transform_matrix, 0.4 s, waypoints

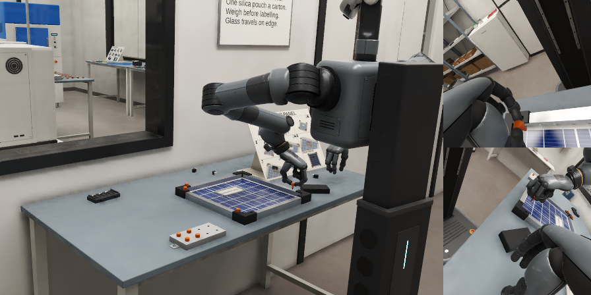R 393 -323 75, 0 0 -100, -9 100 0, 39, tips 17 19 124, 26 75 125, 6 74 125, -13 40 66. L 335 -27 65, -1 1 -100, 77 63 0, 3, tips 16 -30 107, 25 -54 109, 6 -45 63, -14 -43 56. Base. Camera -882 1161 620, 80 -55 -24, -56 -83 4
right matrix: -0.996 -0.090 0.002 0.393 -0.090 0.996 -0.003 -0.323 -0.001 -0.003 -1.000 0.075; gripper: 0.039; thumb: 0.017 0.019 0.124; index: 0.026 0.075 0.125; middle: 0.006 0.074 0.125; ring: -0.013 0.040 0.066
left matrix: -0.632 0.775 -0.008 0.335 0.775 0.632 0.007 -0.027 0.010 -0.001 -1.000 0.065; gripper: 0.003; thumb: 0.016 -0.030 0.107; index: 0.025 -0.054 0.109; middle: 0.006 -0.045 0.063; ring: -0.014 -0.043 0.056
base: 0.000 0.000 0.000

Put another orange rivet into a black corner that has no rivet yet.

right matrix: -0.996 -0.090 0.002 0.393 -0.090 0.996 -0.002 -0.323 -0.002 -0.002 -1.000 0.076; ring: -0.013 0.040 0.067
left matrix: -0.634 0.773 -0.002 0.350 0.773 0.634 0.001 -0.080 0.002 -0.001 -1.000 0.053; gripper: 0.000; thumb: 0.018 -0.036 0.106; index: 0.024 -0.048 0.106; middle: 0.006 -0.045 0.064; ring: -0.013 -0.043 0.057
